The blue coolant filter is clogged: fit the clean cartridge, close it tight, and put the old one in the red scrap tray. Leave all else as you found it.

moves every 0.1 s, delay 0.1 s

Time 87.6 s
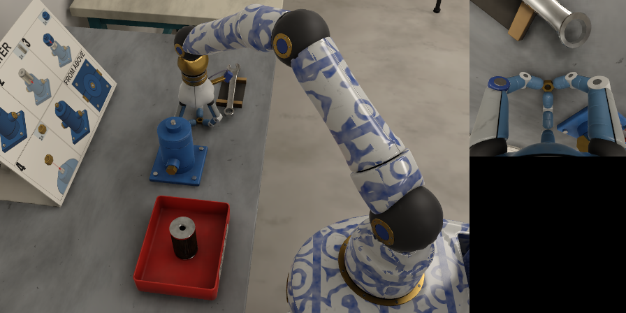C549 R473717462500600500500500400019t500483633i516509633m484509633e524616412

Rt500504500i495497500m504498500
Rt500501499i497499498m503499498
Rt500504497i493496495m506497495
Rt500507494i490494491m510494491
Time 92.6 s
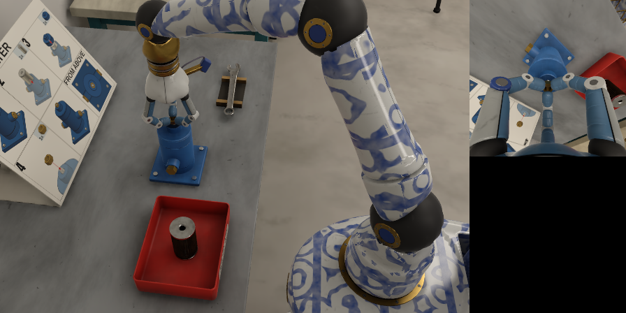C549 R462680426500600500495500400012t500487632i512507632m488507632e529592387

R500500500501556501500
R500500500501555501500
R500500500500555501500
R500500500500555501500
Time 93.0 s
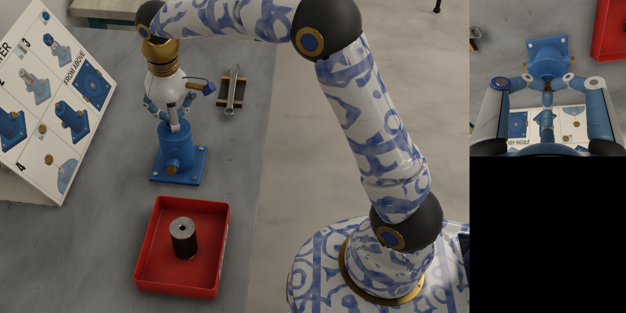C549 R462680426500600500421500439012t500486632i512507632m488507632e527591383

R500500500501555500500
R500500500501555500500
R500500500501555501500
R500499500501555501500
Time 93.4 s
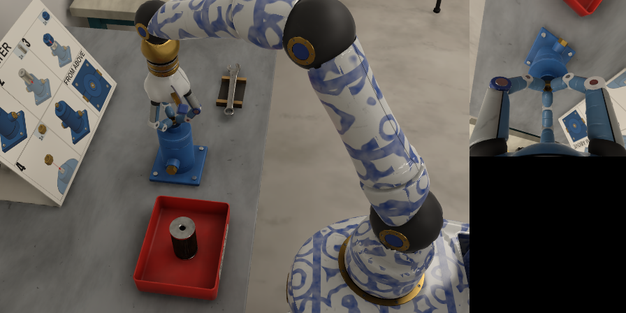C549 R462680426500600500402500519012t500486632i512507632m488507632e524591379

R500499500500556501500
R500499500500556501500
R500499500501555501500
R500499499501555501500
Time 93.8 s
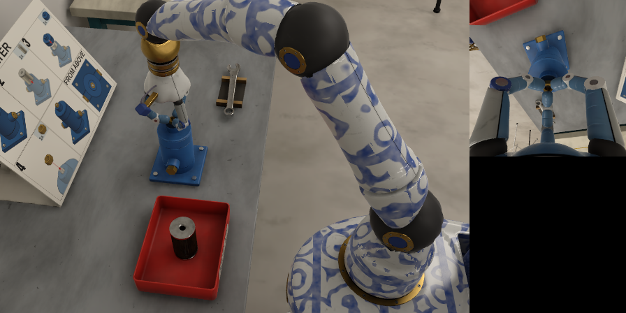C549 R462680426500600500451500587012t500486632i512507632m488507632e522592376

R500499499501555501500
R500499500501555500500
R500499500500555500500
R500499499500555501500
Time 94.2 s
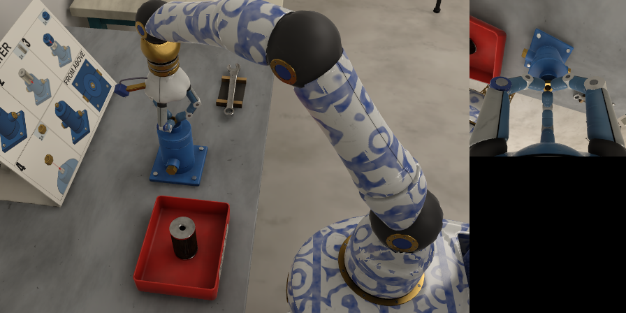C549 R462680426500600500533500594012t500486632i512507632m488507632e519593372

R500499499501556501500
R500499499501556501500
R500500499501555500500
R500500499500551500500t500505497i492496495m507495495
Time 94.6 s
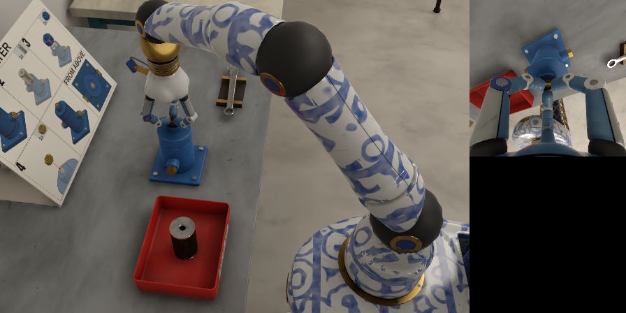C549 R462680426499600500593501536011t500487632i512507632m488507632e516594368

R500500499500532500500t500502499i497499499m502498499
Rt500499500i501500500m499500500
Rt500498500i501501500m499501500
Rt500497500i502501500m498502500
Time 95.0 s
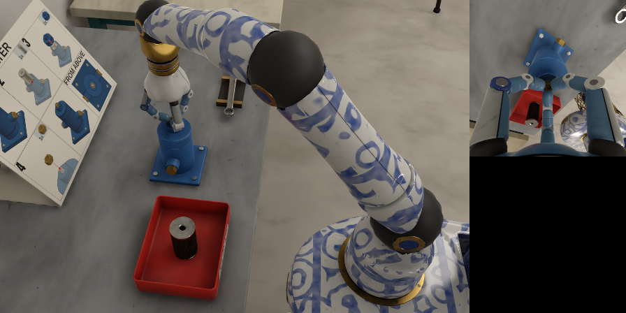C549 R462680426500600500599500487012t500486632i513507632m488507632e513595366

R500500500500500500500t500497500i502502500m497502500
Rt500496500i503502500m496502500
Ri503502500m497501500
Ri502501500
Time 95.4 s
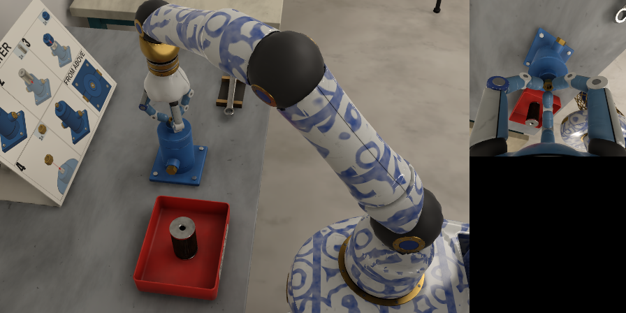C549 R462680426500600500599500487018t500483632i515509632m485508632e513595366

hold
Rm499501501
Rt500499501
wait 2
R500500500500476500500
R500500500500451500500
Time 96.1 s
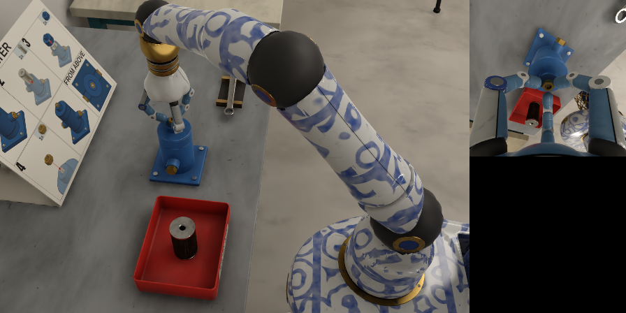C549 R462680426500600500599500487023t500480633i517510632m483510632e513595366

R501500501500444499500
R501500500500444499500
R500500500499444499500
R500500500499444499500
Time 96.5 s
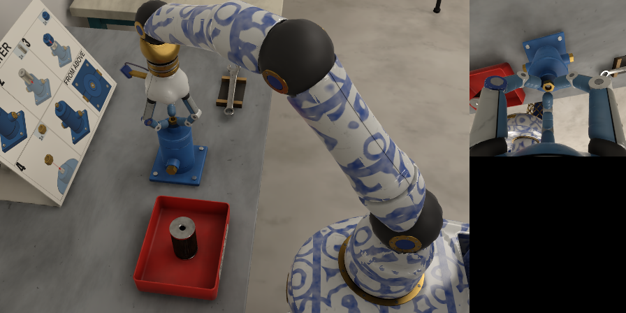C549 R462681426500600500571500571023t500480633i517510632m483510632e517593369

R500500501499444500500
R500499500499444500500
R500500500500444499500
R500500500500443499500
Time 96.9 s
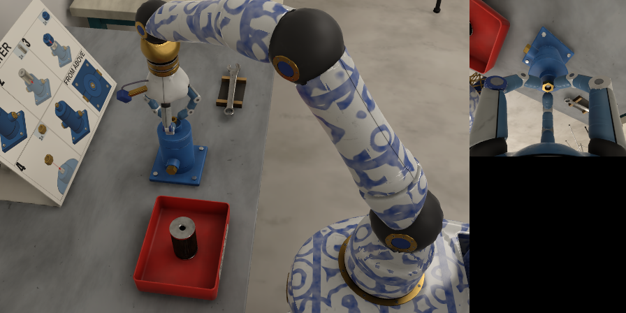C549 R462680426500600500492500600023t500480633i517510632m483510632e520592373

R500500500499443499500
R500500500499444499500
R500500500499444499500
R500500500499444499500
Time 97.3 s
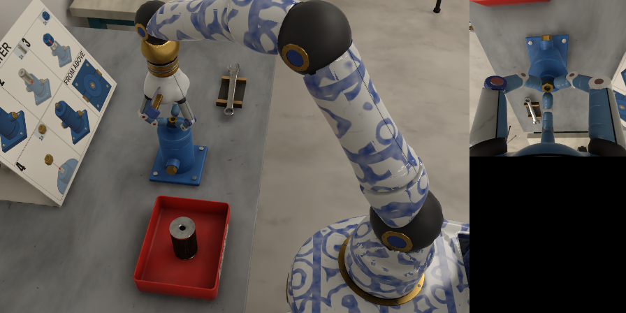C549 R462680426500600500418500557023t500480633i517510632m483510632e523592377

R500500500499444499500
R500500500499444499500
R500500500499444499500
R500500500499444499500
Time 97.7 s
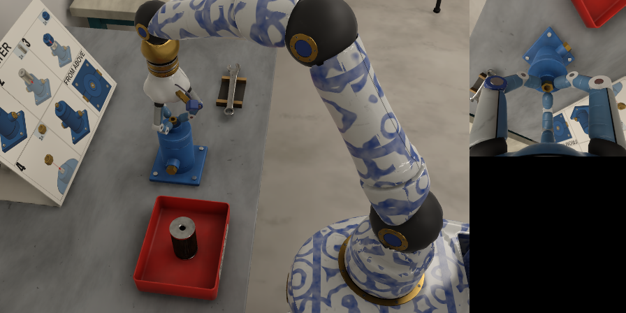C549 R462680426500600500403500474023t500480633i517510632m483510632e525591381

R500500500499444499500
R500500500499444500500
R500500500499443500500
R500500500500443499500
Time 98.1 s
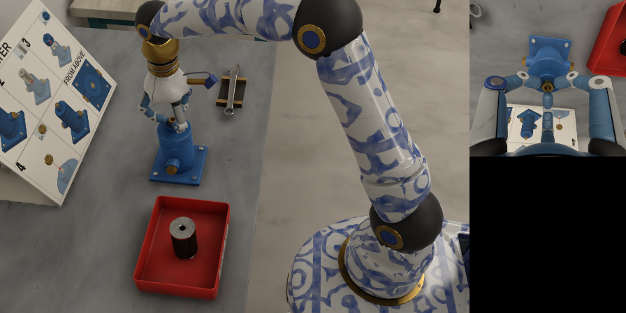C549 R462680426500600500458500409023t500480633i517510632m483510632e528592385

R500501500500444499500
R500500499499448499500t500503500i498499500m502499500
R500500499500468500500t500505500i496498500m504498500
R500500500500490500500t500505500
